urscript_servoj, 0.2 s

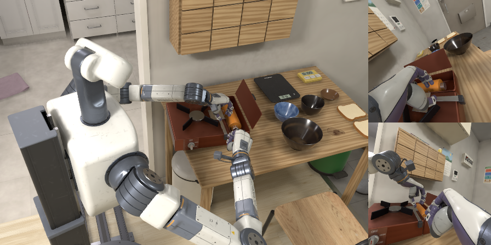R joints 48 38 -72 97 -148 -2 -126, 570 31 155, 18 80 -57, 68 32 66, 0, tips 21 44 81, 17 47 124, 6 43 74, -10 40 66, -22 39 60. L joints 45 36 -51 103 18 -71 57, 641 165 132, 24 -6 -97, -97 -7 -24, 27, tips 15 -26 124, 24 -68 125, 6 -68 125, -10 -40 66, -22 -39 59. Torso joints 635. Base. Camera -155 -775 1177, 40 63 -67, 86 -52 2
servoj([0.8355, 0.6614, -1.2585, 1.6948, -2.5881, -0.0425, -2.2025]) # right
rq_move(255) # right
set_thumb([0.021, 0.044, 0.081]) # right
set_index([0.017, 0.047, 0.124]) # right
set_middle([0.006, 0.043, 0.074]) # right
set_ring([-0.010, 0.040, 0.066]) # right
set_little([-0.022, 0.039, 0.060]) # right
servoj([0.7866, 0.6362, -0.8872, 1.8040, 0.3214, -1.2327, 0.9971]) # left
rq_move(183) # left
set_thumb([0.015, -0.026, 0.124]) # left
set_index([0.024, -0.068, 0.125]) # left
set_middle([0.006, -0.068, 0.125]) # left
set_ring([-0.010, -0.040, 0.066]) # left
set_little([-0.022, -0.039, 0.059]) # left
set_torso([0.635])
set_base([0.000, 0.000, 0.0000])

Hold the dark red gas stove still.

servoj([0.8255, 0.5361, -1.3209, 1.5381, -2.4862, -0.1294, -2.3836]) # right
set_index([0.017, 0.049, 0.125]) # right
set_middle([0.006, 0.043, 0.075]) # right
set_little([-0.023, 0.038, 0.061]) # right
servoj([0.6939, 0.6870, -0.8104, 1.8652, 0.3114, -1.1663, 1.1229]) # left
set_little([-0.021, -0.039, 0.059]) # left
set_base([0.000, 0.000, 0.0003])
